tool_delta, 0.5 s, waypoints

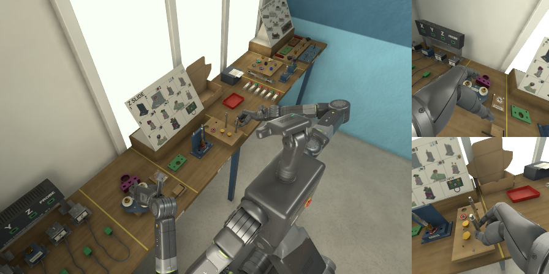R 160 1054 1036, -70 64 -31, -42 -1 91, 1, tips 15 34 124, 16 57 125, 7 44 73, -10 40 65, -21 39 59. L -255 930 572, 3 64 76, 100 0 -4, 96, tips 15 12 123, 21 -106 124, 4 -106 125, -13 -107 122, -28 -104 102. Base. Camera 1145, -1 74 67, 100 2 0

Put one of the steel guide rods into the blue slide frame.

R505500495500500500499t501511496i502488496m500500494r500500494l501501496 L500500500500500500500 B500500500
